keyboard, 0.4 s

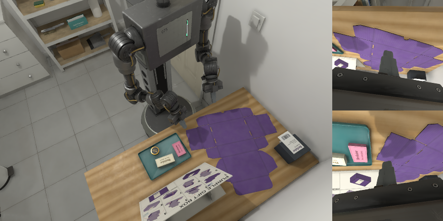R 42 1001 491, 38 87 -32, 65 0 76, 0. L 232 1001 661, 14 85 -51, 96 0 27, 0. Base. Camera 1851, -5 86 51, 100 6 0

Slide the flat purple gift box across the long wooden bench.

R> d28 f12 s34 k4 L> d82 f11 s52 k3 q5 l2
